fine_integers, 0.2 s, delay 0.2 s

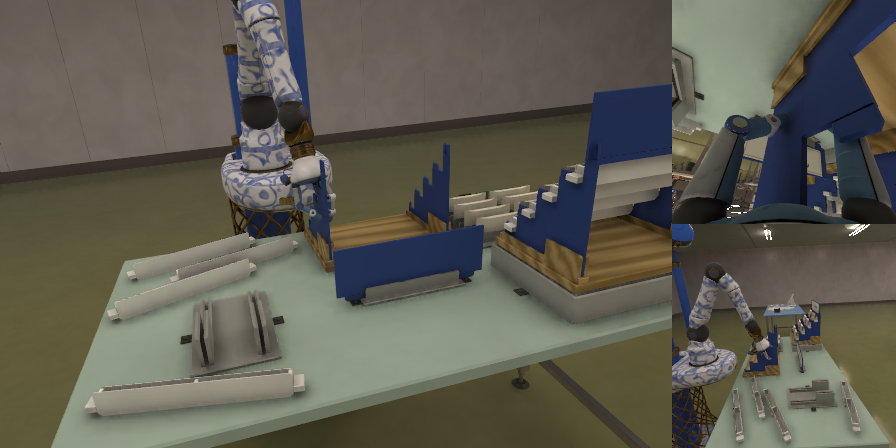R 435 77 113, 36 10 -93, -8 99 8, 16, tips 0 -1 140, 19 15 147, -18 14 147. Base. Camera 1435 -127 492, -91 22 -36, 26 96 -7
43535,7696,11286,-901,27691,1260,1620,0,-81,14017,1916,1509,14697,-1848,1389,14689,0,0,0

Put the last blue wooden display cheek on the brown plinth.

43591,7278,11399,-696,27609,1089,2228,0,-395,14035,2178,1598,14709,-2151,1580,14706,1,-3,0
